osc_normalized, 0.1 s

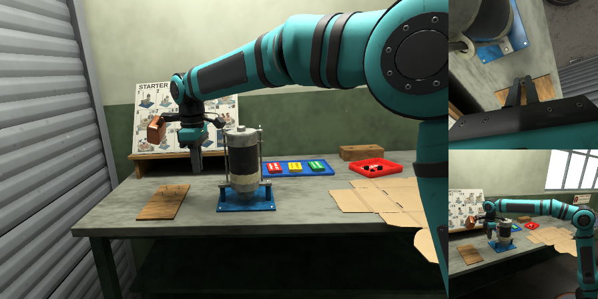R 773 163 127, 1 0 -100, -81 58 -1, 11. Camera 61 352 385, 90 -35 -28, -38 -92 -8

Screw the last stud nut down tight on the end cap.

[-0.039, -0.067, 0.159, 0.003, -0.001, 0.275, 0.99]
